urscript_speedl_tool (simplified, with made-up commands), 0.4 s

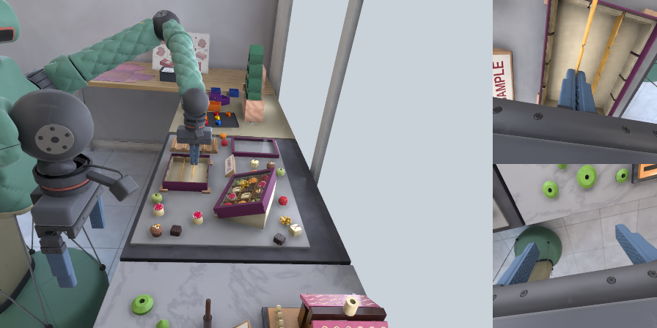R -223 376 345, 0 100 0, 6 0 -100, 110. L -132 534 909, 0 100 -5, -100 0 -6, 2. Base. Camera 1428, 5 50 86, 100 -9 0

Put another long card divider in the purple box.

right: speedl(in_tool([0.000, -0.001, 0.000, 0.00, 0.00, 0.00]), a=5)
right: rq_move(0)
left: speedl(in_tool([-0.006, 0.003, 0.021, 0.00, -0.05, 0.00]), a=5)
left: rq_move(255)
set_base([0.000, 0.000, 0.000])
